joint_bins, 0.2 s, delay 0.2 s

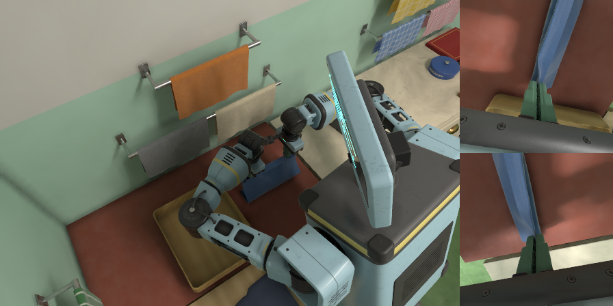R joints 99 28 -84 109 80 -94 -5, 436 -89 122, 0 0 -100, 99 -10 0, 2. L joints 99 27 -83 104 -101 94 -19, 455 86 123, -1 0 -100, -100 9 1, 2. Torso joints 446. Base. Camera -16 511 1220, 45 -32 -83, -61 -79 -3

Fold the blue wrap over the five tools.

124 126 126 117 124 133 119 12 125 125 126 116 124 123 120 13 128 128 128 128
